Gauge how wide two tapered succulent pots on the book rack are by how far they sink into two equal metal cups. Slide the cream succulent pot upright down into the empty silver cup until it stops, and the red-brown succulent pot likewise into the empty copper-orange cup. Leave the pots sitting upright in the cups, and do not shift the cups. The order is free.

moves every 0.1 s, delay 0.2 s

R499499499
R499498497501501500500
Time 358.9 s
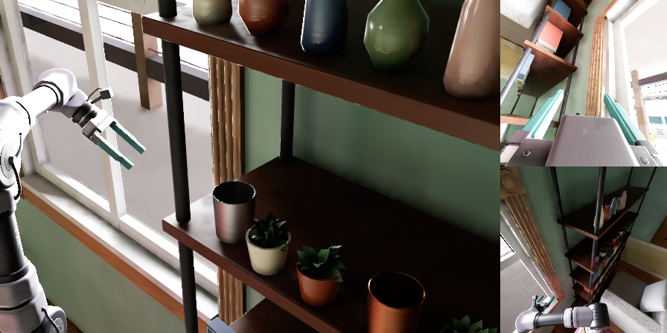C530 R427673563572568484517505598080e376624476

R500497492503502499500
R502495484506504498500
R503492475509506497500
R504489467512508497500
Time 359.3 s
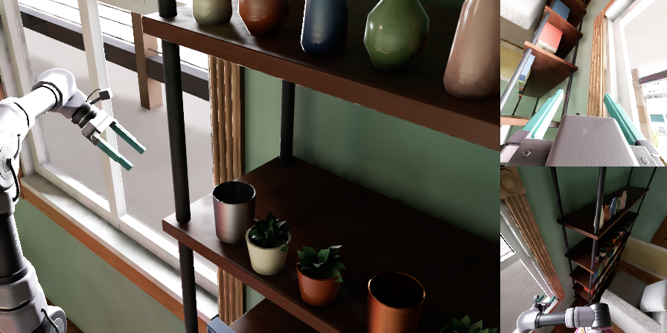C530 R428672560572567485519502598080e375624474

R505487461514509497500
R505487458515510497500
R504487458516510496500
R504487459516510497500
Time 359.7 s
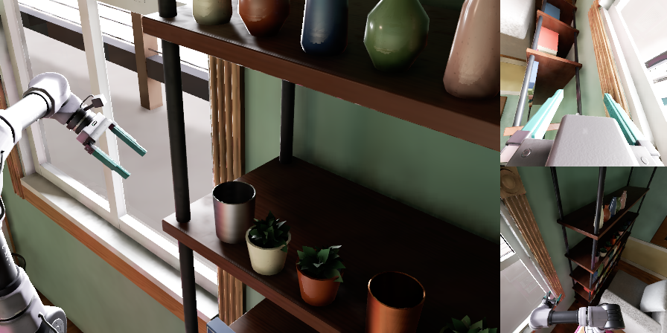C530 R430668545574567489530482594080e373625459

R504487458516510497500
R504488458515510497500e493516457
R504488459515510498500
R505487460516510498500
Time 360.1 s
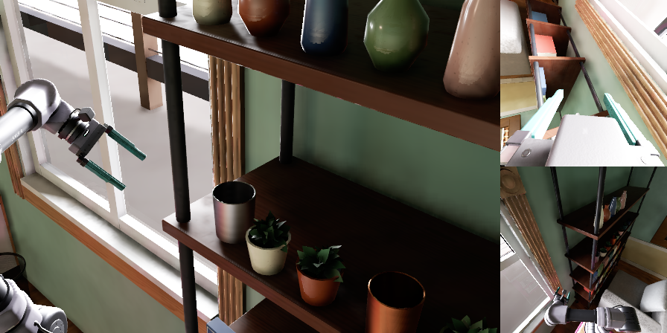C530 R432662527576565494542459581080e369630438

R505487460516510498500
R505487460515509499500
R505488460515509499500e491522467
R505488461516510499500e492522470
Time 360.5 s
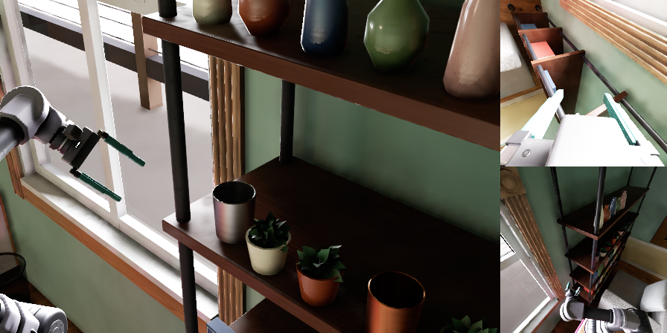C530 R435658511577564498551442564080e365638420

R506488462516510499500e491522473
R507487463516510499500
R508487464516510500500
R508488465516509500500
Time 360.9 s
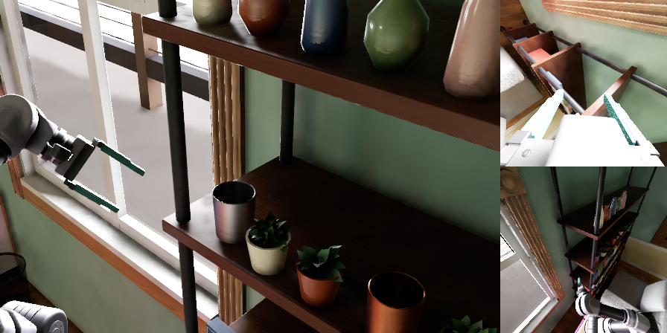C530 R438652492577563503558427537080e361648406

R508488465516509500500e494519482
R509488466516510500500e496517484
R510488467516510501500e496515487
R511488468516510501500e497513489
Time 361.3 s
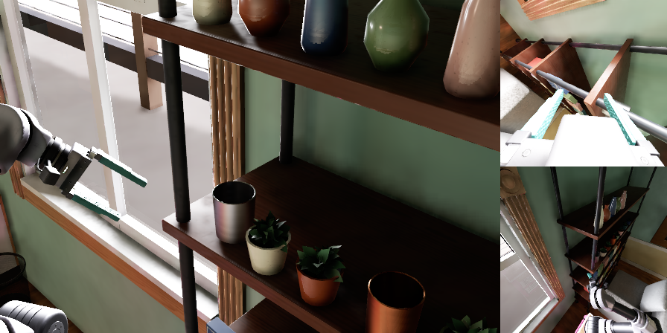C530 R443647476578562508562422509080e357657397

R512488469516509501500
R513489471516509501500
R514489472516510501500
R515488473516510502500e504506494
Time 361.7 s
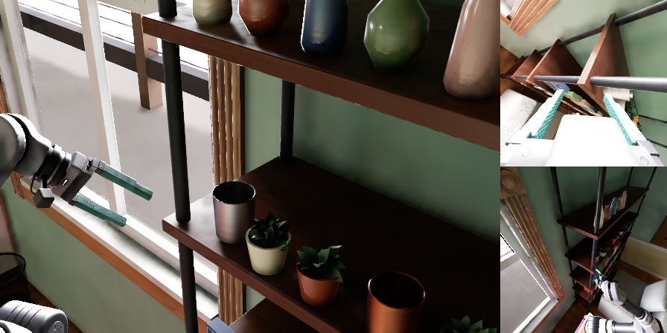C530 R448642462578561512563425480080e356663392

R515488474516509502500e507505494
R517489476516509502500e507504495
R518489477516509502500e509502497
R520489479515509502500e511500498
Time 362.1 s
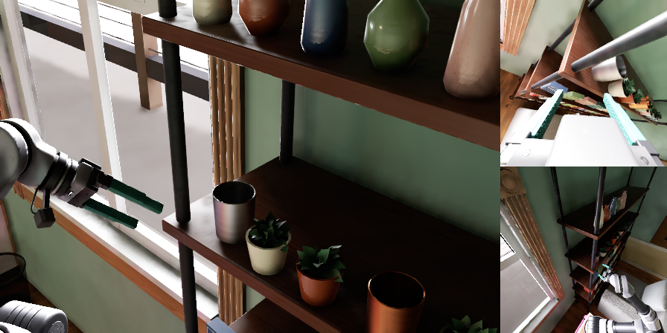C530 R456638450578560516560435454080e358666389

R521489480515509503500e512499499
R523489482516509503500e514497500
R524489483516510503500e516497500
R525489485516510503500
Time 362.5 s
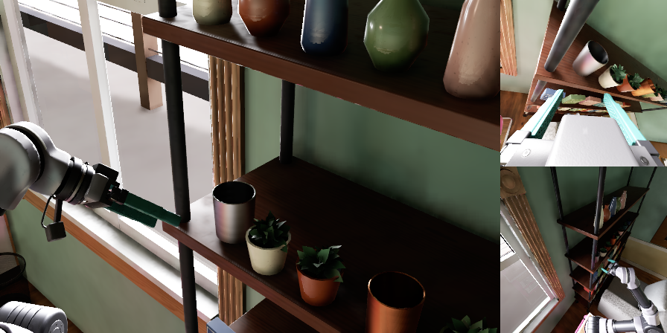C530 R464634441578560520556449434080e362666388

R527489487516509503500
R529489489516509503500
R531490490516509504500
R529491493514508504500e525494505
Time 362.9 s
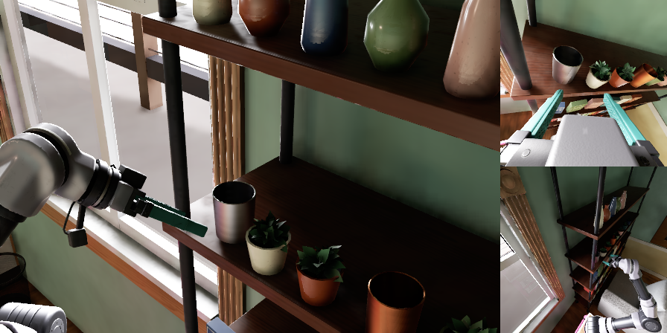C530 R478629433577559524546474415080e370664389

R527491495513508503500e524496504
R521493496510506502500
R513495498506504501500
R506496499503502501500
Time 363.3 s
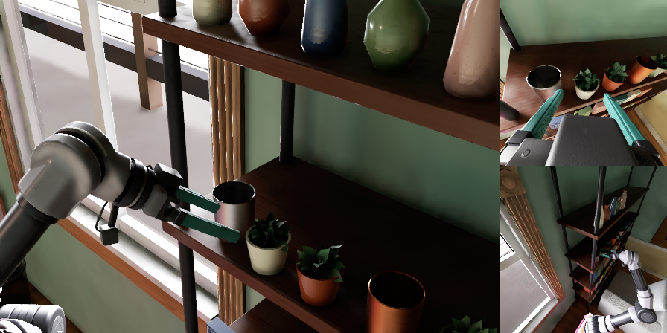C530 R491626430577558527536496407080e381662391

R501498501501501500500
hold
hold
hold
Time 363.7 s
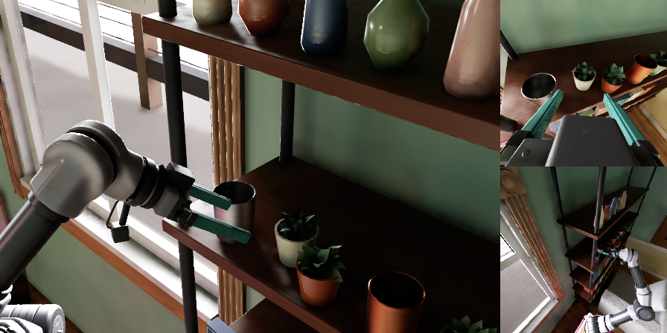C530 R494625430577558527534500406080e384660392

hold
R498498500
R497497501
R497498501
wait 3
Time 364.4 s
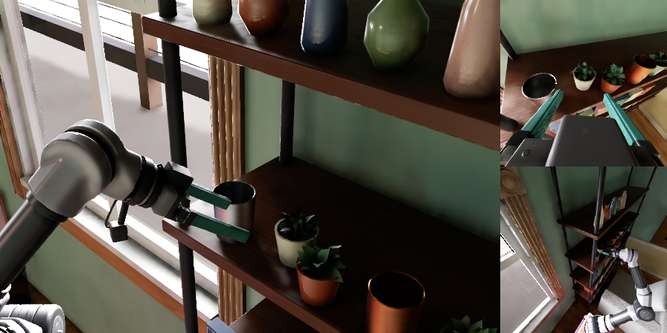C530 R494625430577558527534500406080e383660392

R502499502
R508499504
R517500507
R525502510
R529505512e526501503
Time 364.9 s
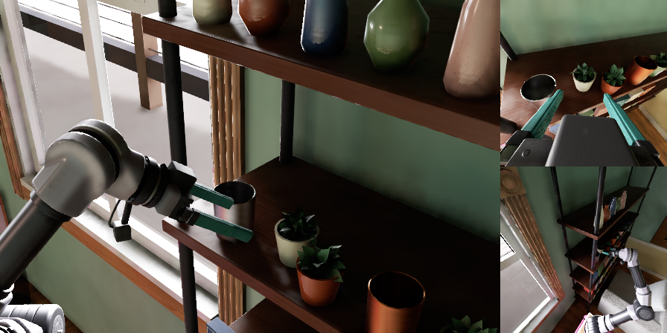C530 R496625431577558527534500406080e385660393

R529508512501499499500e526504501
R526513510e520506500
R522515509e516506498
R520516508e515507498
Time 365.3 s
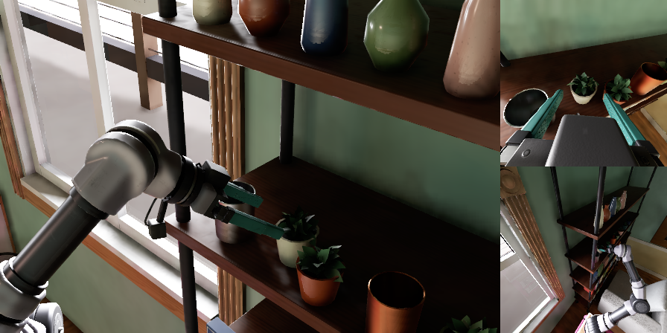C530 R508628435577558528534500406080e395660395

R517515507e514507498
R512510506e511505499
R507506504500501500460e507503500
R503503502500501500460
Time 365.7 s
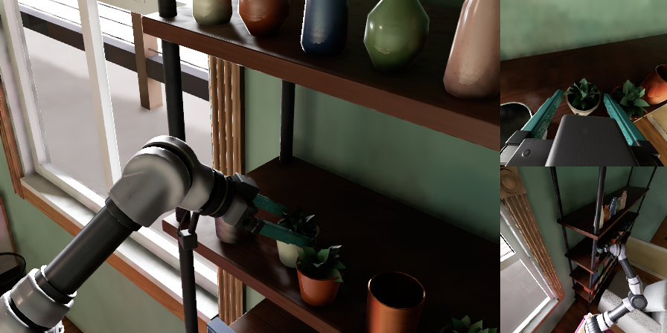C530 R517634438577557529535501406080e401663394

R501500501500500500460
hold
R498499501500500500460
R498499501500500500490
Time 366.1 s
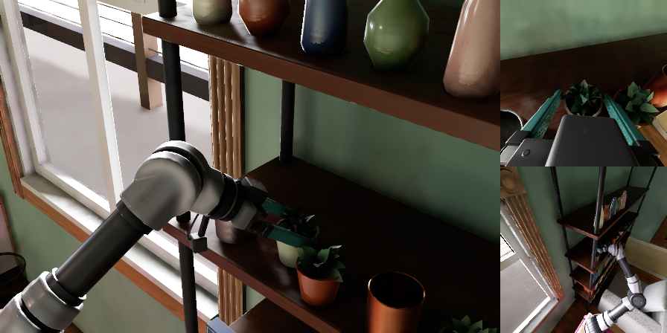C530 R521637439577557528534501406075e403663394

R498499501500500500490
R498499501500500500490
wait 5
R498493501
R498486501500499500500
R498475501499498499500
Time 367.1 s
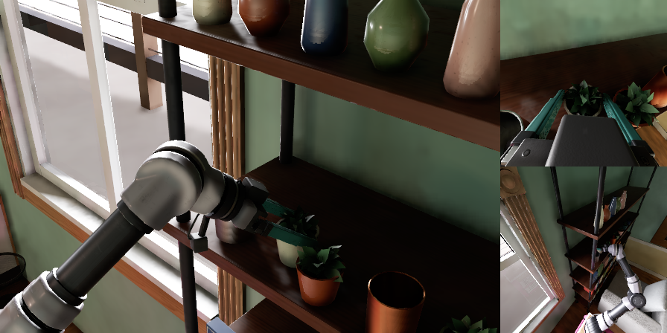C530 R521637440577557528534501406073e403663394

R497465501500498499500
R494459503500497500500
R489458507500496500500e509481525
R480464514500494499500
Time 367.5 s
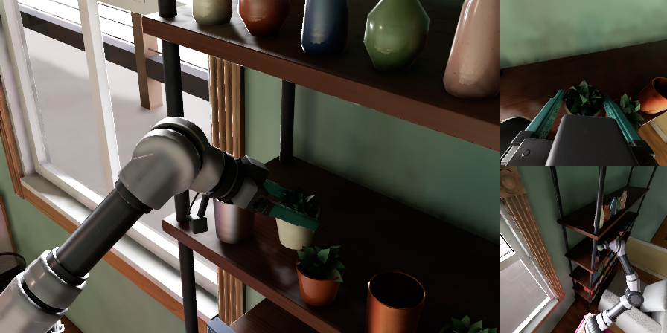C530 R520625440576558531537501407073e405658400

R470473520500491499500
R463484524500489499500
R460493526500489500500
R462499525500489500500e489506489
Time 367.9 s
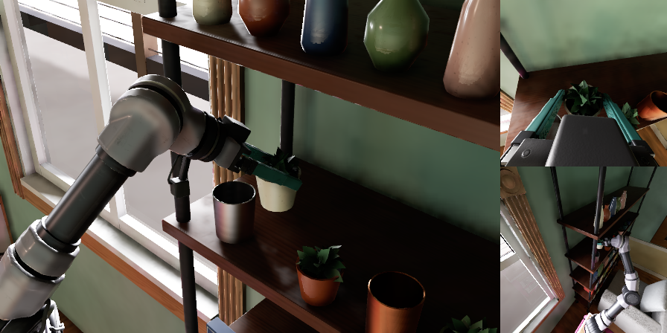C530 R511612447572557539547500412073e406651408

R466502523500490500500e493508488
R477505514500493500500e495508489
R486506508e497507492
R493503503e499504495
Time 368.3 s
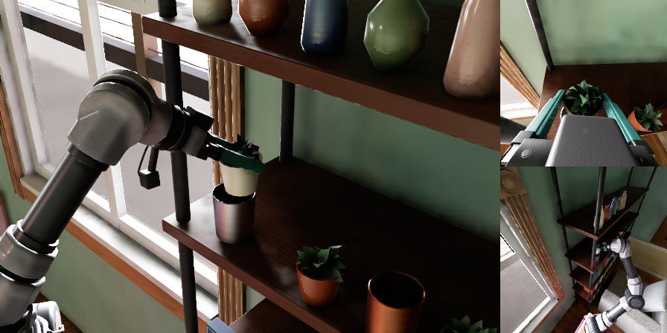C530 R496612457566557549560500420073e400653404

Re500501499
R498499501500499500500
hold
hold
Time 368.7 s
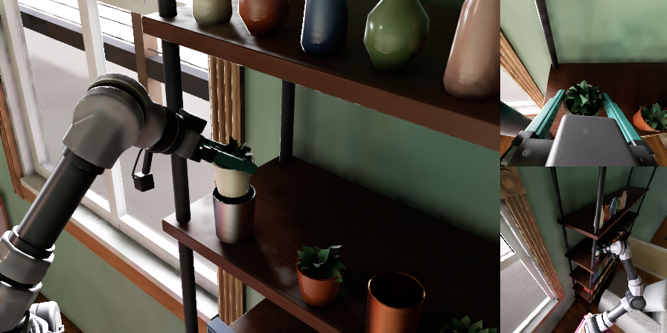C530 R494614458565557550561500421073e399654401

R498503501
R498508501
R499515501
R499519501
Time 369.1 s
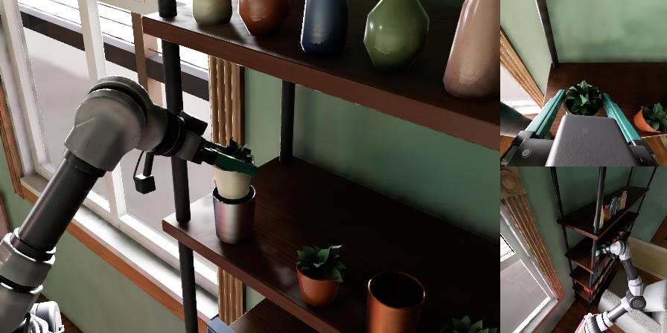C530 R494615458565557550561500421073e400655401

R498517500
R497513500
R498509500
R498506500
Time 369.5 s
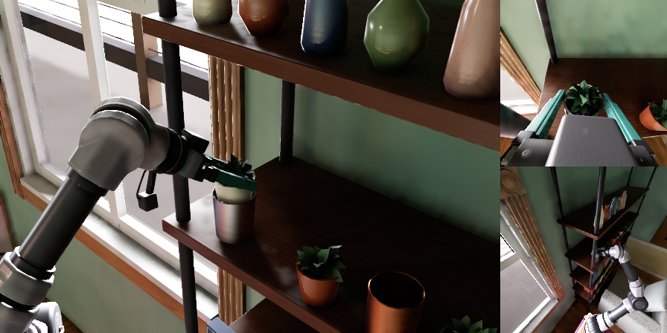C530 R494623458565557550561500421073e398660396

hold
R498501501
hold
hold
R499501501500500501510
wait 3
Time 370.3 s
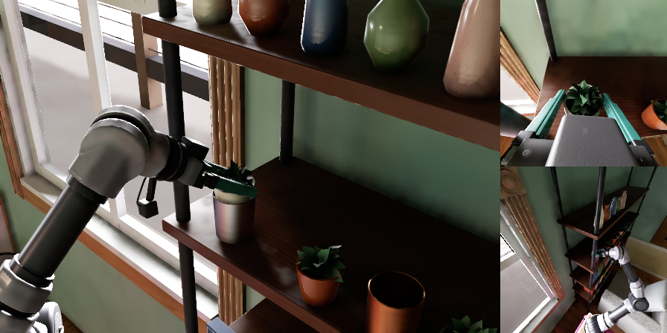C530 R494625458565557551561500421073e398662394

hold
hold
hold
hold
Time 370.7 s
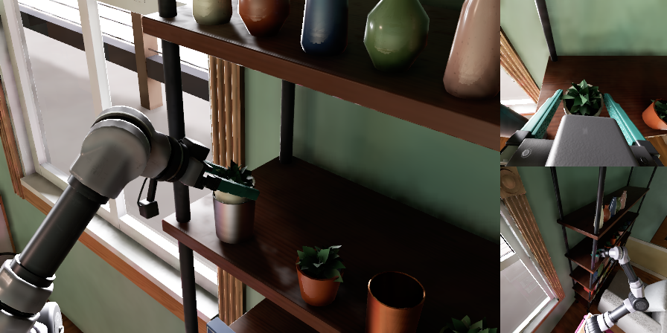C530 R494626458565557551561500421080e398662394

R494496498
R489491494
R483484488e491496502
R478480482500501500500e487495502
R478482472501505499500e479497499
R483487464501510497500e474501495
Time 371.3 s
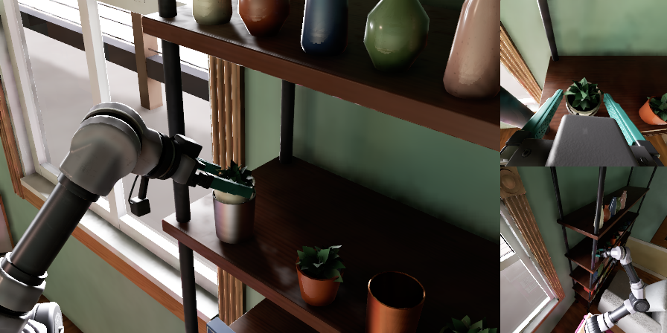C530 R491622456564557551561501421080e395661394

R494495460502514496500e475506491
R505502461502516496500e480509490
R518506464502518495500e488508492
R529508469502518494500e496507494
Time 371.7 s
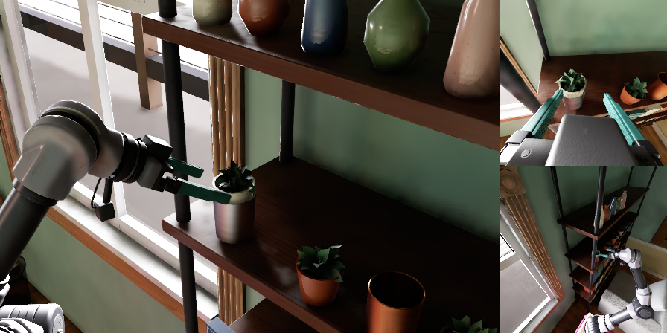C530 R484617443571555544553500415080e385661392

R537510473501518494500e502505496
R541510475501517494500e507502499
R537509477501516494500e507501500
R530507479500514495500e506500500
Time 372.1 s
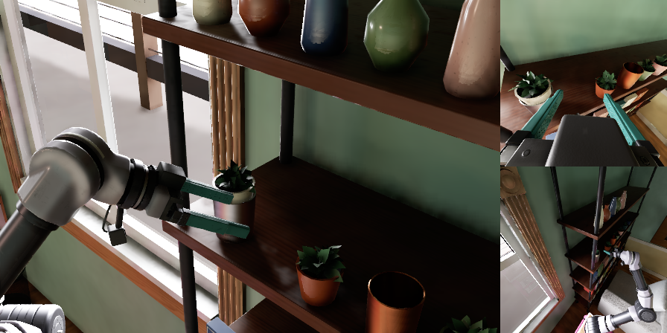C530 R495621428584548525529500404080e383664389

R520505485500510496500
R511503492500506498500
R504500496
hold
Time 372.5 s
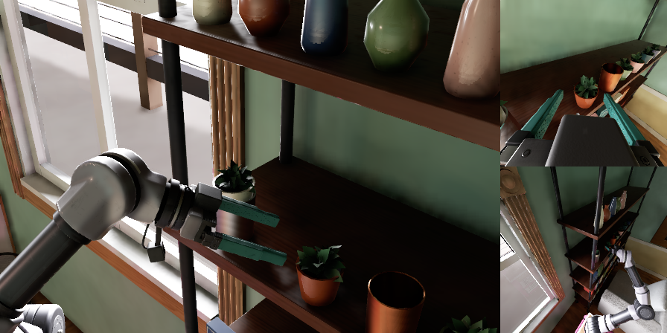C530 R511625417591541505506500400080e385664389

hold
hold
R503502501500500499500
R509506501
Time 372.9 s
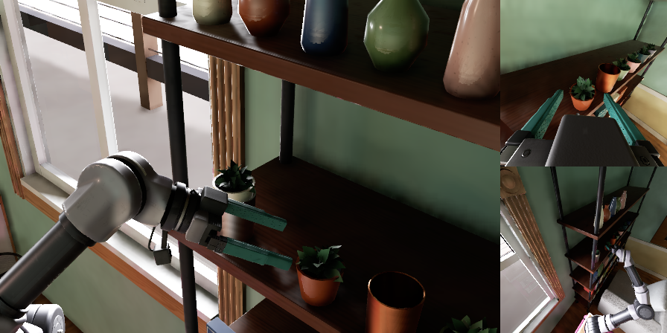C530 R512625416592540503503500400080e386664389

R517511501500500499500
R523515501
R525517501
R523516501
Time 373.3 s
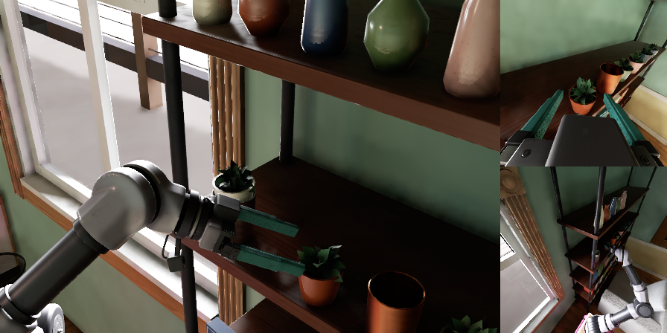C530 R518629416592539503503500400080e388665389

R516511501e514507497
R509507501500501499460
R504503501500501499460
R501501501500500500460
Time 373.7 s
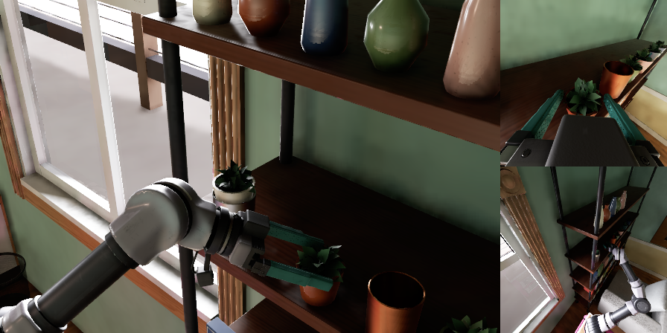C530 R528636416592539503503500400080e395668388

hold
hold
R498498501500500500490
R498498501500500500490
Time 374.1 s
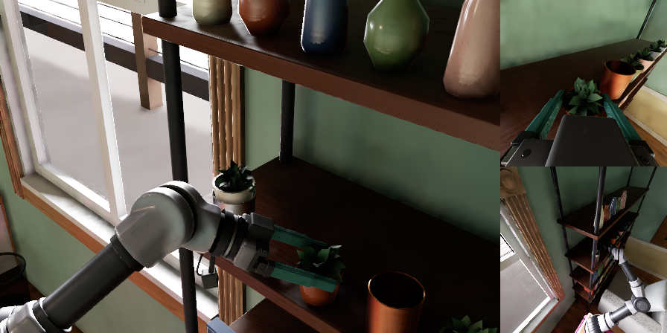C530 R529637417592539503503500400073e396669388

R498498501500500500490
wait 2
R498493500
R498485500
R498474501
R498465500500502499500
R501460497500503499500e512480520
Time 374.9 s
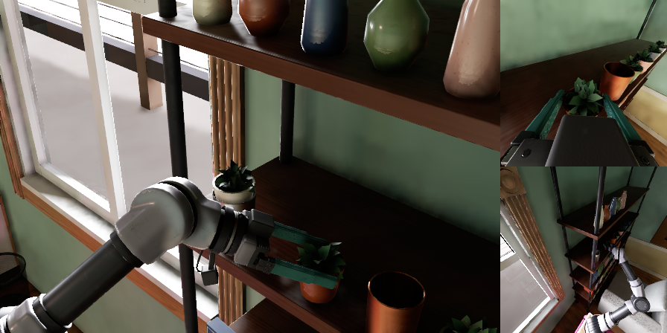C530 R529634416592539503503500400073e397667389

R506459493500503499500e518480524
R515465485500505500500e524482526
R523472478499507499500
R529483473499507499500
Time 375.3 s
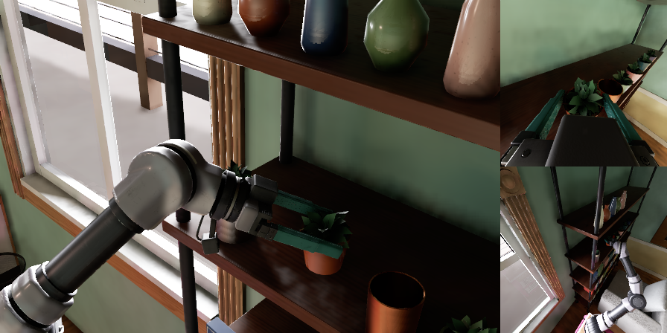C530 R530621415592539501500500400073e402659398

R531492469500508499500
R530498470500508499500
R526500475499507499500
R517503483
